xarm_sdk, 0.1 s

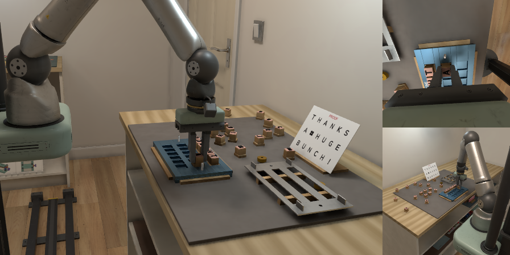R 435 -325 48, 0 0 -100, -100 0 0, 19. Base. Camera 140 -1156 411, 30 90 -31, 95 -30 3
arm.set_servo_cartesian([435.1, -325.1, 48.5, 179.8, 0.3, -90.2])
arm.set_gripper_position(147)
base.move(0.0, 0.0, 0.0)

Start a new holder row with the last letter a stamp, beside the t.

arm.set_servo_cartesian([434.2, -324.9, 41.1, 179.8, 0.2, -90.2])
arm.set_gripper_position(0)
base.move(0.0, 0.1, 0.0)
